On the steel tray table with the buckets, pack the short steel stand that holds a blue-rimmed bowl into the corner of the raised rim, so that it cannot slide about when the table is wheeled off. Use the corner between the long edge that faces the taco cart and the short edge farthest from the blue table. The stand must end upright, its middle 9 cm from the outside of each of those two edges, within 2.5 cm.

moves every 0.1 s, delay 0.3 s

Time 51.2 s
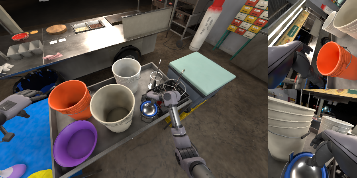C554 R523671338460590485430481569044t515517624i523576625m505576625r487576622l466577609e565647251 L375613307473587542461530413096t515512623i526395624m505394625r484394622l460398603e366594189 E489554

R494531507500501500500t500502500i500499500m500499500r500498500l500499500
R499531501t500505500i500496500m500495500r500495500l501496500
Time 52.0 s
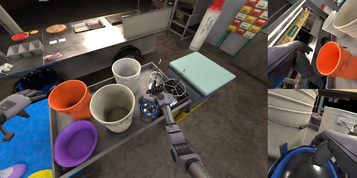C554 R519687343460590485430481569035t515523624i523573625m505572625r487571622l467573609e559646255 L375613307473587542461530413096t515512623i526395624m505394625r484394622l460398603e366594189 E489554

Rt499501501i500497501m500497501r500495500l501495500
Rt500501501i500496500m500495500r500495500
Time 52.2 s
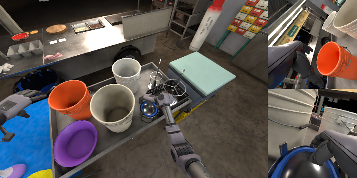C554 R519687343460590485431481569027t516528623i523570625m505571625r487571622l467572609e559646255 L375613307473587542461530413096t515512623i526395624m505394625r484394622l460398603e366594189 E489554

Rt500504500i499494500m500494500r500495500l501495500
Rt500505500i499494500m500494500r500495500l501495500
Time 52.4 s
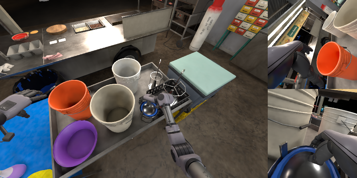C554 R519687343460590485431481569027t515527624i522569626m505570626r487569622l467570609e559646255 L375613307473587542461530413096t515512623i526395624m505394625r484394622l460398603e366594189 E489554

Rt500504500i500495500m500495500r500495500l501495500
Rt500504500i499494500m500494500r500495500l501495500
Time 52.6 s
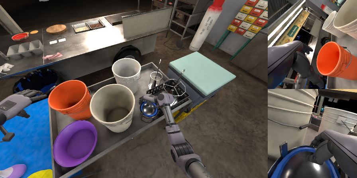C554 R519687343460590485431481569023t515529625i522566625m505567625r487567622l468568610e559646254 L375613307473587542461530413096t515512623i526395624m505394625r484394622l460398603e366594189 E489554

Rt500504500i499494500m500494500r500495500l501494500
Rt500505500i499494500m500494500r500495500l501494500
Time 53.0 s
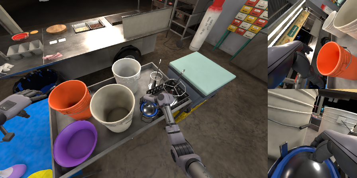C554 R519687343460590485431481569009t515535625i521559626m505559626r488560622l469560610e559646254 L375613307473587542461530413096t515512623i526395624m505394625r484394622l460398603e366594189 E489554

Rt501508497i499492497m500498498r501493500l501494500
Rt502522491i499485495m500494496
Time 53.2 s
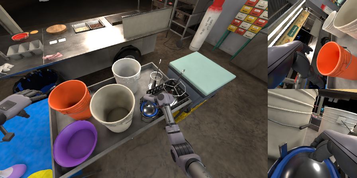C554 R519687343460590485431481569006t515536625i521558626m505556626r488556622l470556610e559646255 L375613307473587542461530413096t515512623i526395624m505394625r484394622l460398603e366594189 E489554

Rt503527488i499483494m500493495
Rt503524489m500492496r500494497
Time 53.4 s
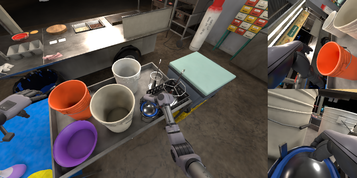C554 R519687343460590485431481569004t515537625i521557625m505555627r489552622l471553610e559646254 L375613307473587542461530413096t515512623i526395624m505394625r484394622l460398603e366594189 E489554

R500492501t503522490
R500485500t504523489i499483493
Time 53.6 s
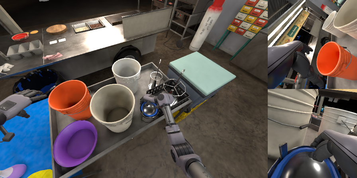C554 R519688343460590485431481569001t515539623i521556625m505555626r489551623l471551610e559646254 L375613307473587542461530413096t515512623i526395624m505394625r484394622l460398603e366594189 E489554

R499476500499500500500t505527487i499482492m500491495r501493497
R498468499498500501500t505530485i498481491m500490494
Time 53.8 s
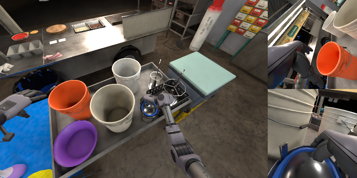C554 R519687343460590485431481569000t514540623i521555625m505555625r489551622l471550610e560646254 L375613307473587542461530413096t515512623i526395624m505394625r484394622l460398603e366594189 E489554

R496459499498500501500t506531484i498480491m500489494
R496453499498499501500r501493496
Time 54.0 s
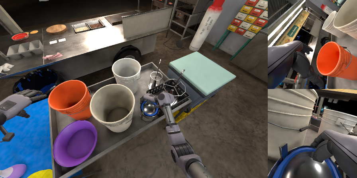C554 R518682342459590485431481569000t514540623i521555625m505555625r489551622l471550610e560646254 L375613307473587542461530413096t515512623i526395624m505394625r484394622l460398603e366594189 E489554

R497449500
R500445501499500500500
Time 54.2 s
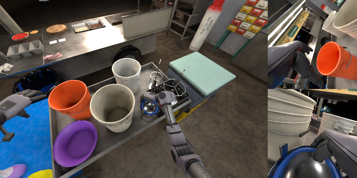C554 R518677342458590484431480570000t514541622i521554625m505555625r489551622l471550610e560646254 L375613307473587542461530413096t515512623i526395624m505394625r484394622l460398603e366594189 E489554

R501443501
R500442501
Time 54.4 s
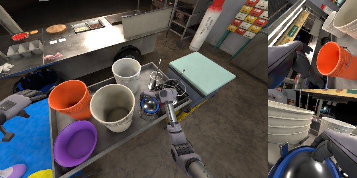C554 R517664342458589483431480569000t514541622i521555625m505555625r489551622l471550610e560645256 L375613307473587542461530413096t515512623i526395624m505394625r484394622l460398603e366594189 E489554

R500442503499501499500
R501442505499502500500
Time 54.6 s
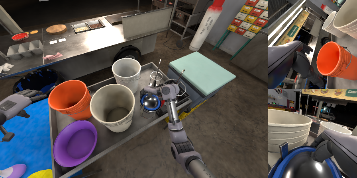C554 R517652342457589483431480570000t514541622i521555625m505555625r489551622l471550610e560643259 L375613307473587542461530413096t515512623i526395624m505394625r484394622l460398603e366594189 E489554

R502443508499503500500
R502444510499504499500
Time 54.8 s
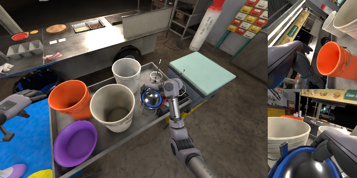C554 R517640342458589484432480570000t514541622i521555625m505555625r489551622l471550610e559640263 L375613307473587542461530413096t515512623i526395624m505394625r484394622l460398603e366594189 E489554

R502444514499505499500
R502446518500506500500
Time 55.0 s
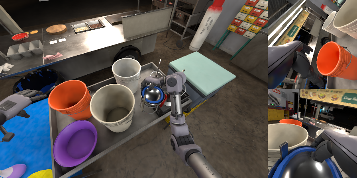C554 R517631343457589484433480571000t514541622i521555625m505555625r489551622l471550610e559638266 L375613307473587542461530413096t515512623i526395624m505394625r484394622l460398603e366594189 E489554

R503448523500507500500
R503449526499508499500t506530485
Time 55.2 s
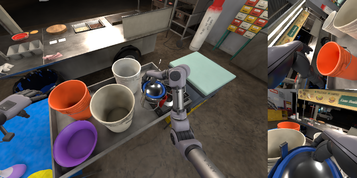C554 R517620345457589485435481574000t514541622i521555625m505555625r489551622l471550610e559634271 L375613307473587542461530413096t515512623i526395624m505394625r484394622l460398603e366594189 E489554

R503451530499508499500
R503455533500507499500
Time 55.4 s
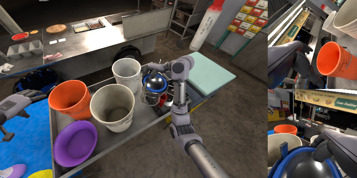C554 R518609349456589488439480576000t514541622i521555625m505555625r489551622l471550610e558628277 L375613307473587542461530413096t515512623i526395624m505394625r484394622l460398603e366594189 E489554

R502459537500507500500
R502464539500506499500
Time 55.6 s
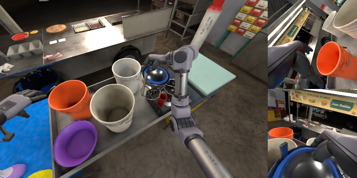C554 R519598355455589489443481580000t514541622i521555625m505555625r489551622l471550610e556620283 L375613307473587542461530413096t515512623i526395624m505394625r484394622l460398603e366594189 E489554

R501472537
R500478532500502499500
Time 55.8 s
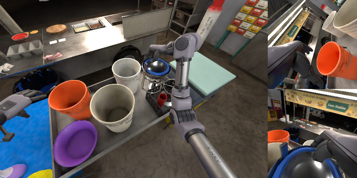C554 R519589363455589492447481583000t514541622i521555625m505555625r489551622l471550610e555610288 L375613307473587542461530413096t515512623i526395624m505394625r484394622l460398603e366594189 E489554

R500488518
hold
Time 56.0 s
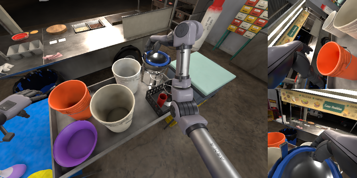C554 R520581373455589493450481585000t514541622i521555625m505555625r489551622l471550610e553595294 L375613307473587542461530413096t515512623i526395624m505394625r484394622l460398603e366594189 E489554

R500500501t507529486r501492496
hold
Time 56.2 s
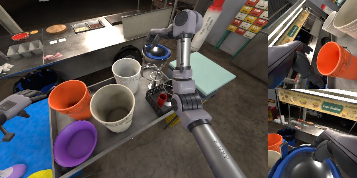C554 R520578377455589493451481585000t514541622i521555625m505555625r489551622l471550610e552589296 L375613307473587542461530413096t515512623i526395624m505394625r484394622l460398603e366594189 E489554

hold
hold
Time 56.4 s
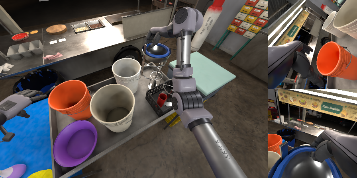C554 R520578377455589494451481585000t515541622i521555625m505555625r489551622l471550610e552589296 L375613307473587542461530413096t515512623i526395624m505394625r484394622l460398603e366594189 E489554

B502497502
B505491505
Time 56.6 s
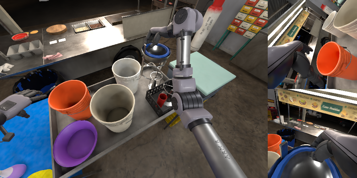C554 R520578378455589494451481585000t515541623i521555625m505554625r489550622l471550610e552589296 L375613307473587542461530413096t515512623i526395624m505394625r484394622l460398603e366594189 E489554

B508484508
B511478511
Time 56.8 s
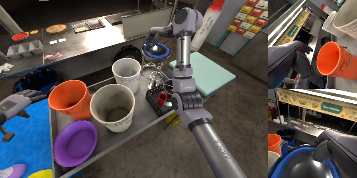C554 R520578378455589494451481585000t515541623i521555625m505554625r489550622l471550610e552589296 L375613307473587542461530413096t515512623i526395624m505394625r484394622l460398603e366594189 E489554

B515472515
B518466519
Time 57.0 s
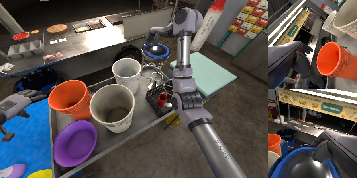C554 R520578378455589494451481585000t515541623i521555625m505554625r489550622l471550610e552589296 L375613307473587542461530413096t515512623i526395624m505394625r484394622l460398603e366594189 E489554

B521460522
B524455525
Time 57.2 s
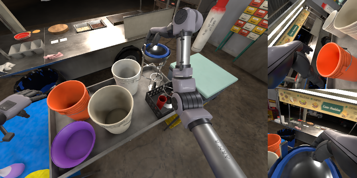C554 R520578378455589494451481585000t515541623i521555625m505554625r489550622l471550610e552589295 L375613307473587542461530413096t515512623i526395624m505394625r484394622l460398603e365593189 E489554

B527451527
B529447529
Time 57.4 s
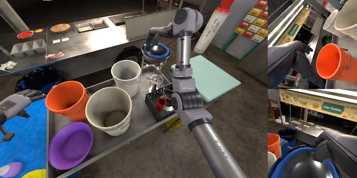C554 R520578378455589494451481585000t515541623i521555625m505554625r489550622l471550610e551589294 L375613307473587542461530413096t515512623i526395624m505394625r484394622l460398603e364593189 E489554

B531444531
B533440533
